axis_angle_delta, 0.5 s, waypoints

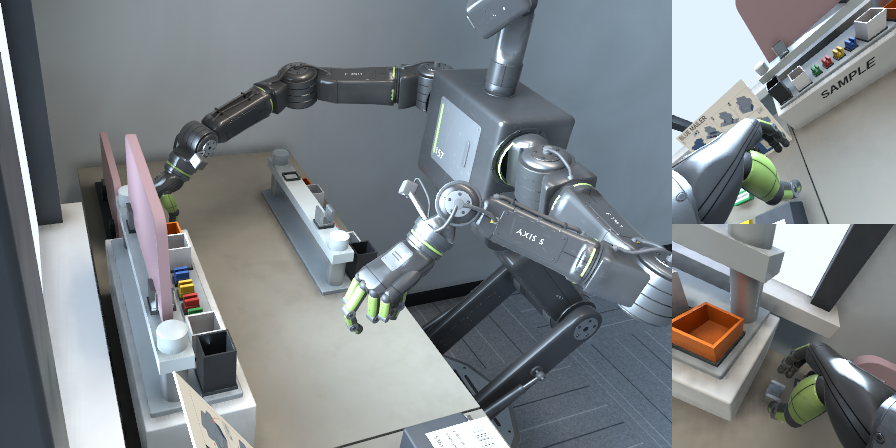R 693 -128 87, -1 29 -96, 100 3 0, 43, tips 15 18 124, 24 75 126, 6 76 125, -10 40 66, -22 39 60. L 413 362 224, 0 1 -100, -99 -13 0, 51, tips 15 -14 124, 24 -80 125, 6 -80 125, -10 -41 66, -21 -39 60. Base. Camera 793 1056 879, -33 -78 -53, -94 33 10

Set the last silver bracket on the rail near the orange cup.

right position: 0.8 0.1 -2.4; rotation: 0.88 -0.45 0.11 0.6; gripper: 4.3; thumb: 0.0 0.0 0.0; index: 0.0 0.0 0.0; middle: 0.0 -0.1 0.0; ring: 0.0 0.0 0.0; little: 0.0 0.0 0.0
left position: 0.0 0.0 0.0; gripper: 5.1; thumb: 0.0 0.1 0.0; index: 0.0 0.0 0.0; middle: 0.0 0.0 0.0; ring: 0.0 0.0 0.0; little: 0.0 0.0 0.0
base: 0.0 0.0 0.0
